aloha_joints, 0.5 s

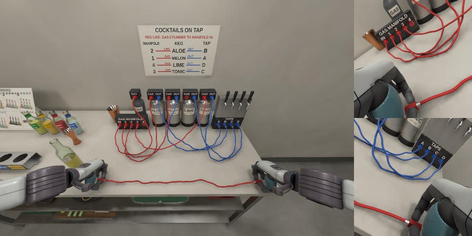R joints 74 94 -86 139 28 -49 72, 454 -386 21, -2 0 -100, 100 -2 -2, 1, tips 24 41 133, 27 70 136, 9 55 86. L joints 57 90 -69 138 27 -52 73, 466 367 14, -2 0 -100, -100 -2 2, 2, tips 24 -40 134, 27 -70 136, 9 -55 87. Torso joints 489. Base. Head 0 38. Camera 197 0 606, 79 0 -61, 0 -100 0
[0.997, 1.571, -1.197, 2.412, 0.469, -0.913, 1.280, 0.01, 0.024, -0.040, 0.134, 0.027, -0.070, 0.136, 0.009, -0.055, 0.087, 1.296, 1.638, -1.505, 2.419, 0.481, -0.847, 1.257, 0.01, 0.024, 0.041, 0.133, 0.027, 0.070, 0.136, 0.009, 0.055, 0.086, 0.489, 0.000, 0.000, 0.000, -0.001, 0.662]

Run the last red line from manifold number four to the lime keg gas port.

[1.082, 1.555, -1.087, 2.412, 0.783, -0.911, 0.874, 0.00, 0.025, -0.051, 0.129, 0.029, -0.060, 0.130, 0.009, -0.055, 0.086, 1.412, 1.530, -1.303, 2.426, 0.891, -0.975, 0.851, 0.00, 0.026, 0.052, 0.128, 0.029, 0.059, 0.130, 0.009, 0.055, 0.085, 0.489, 0.000, 0.000, 0.000, 0.000, 0.662]
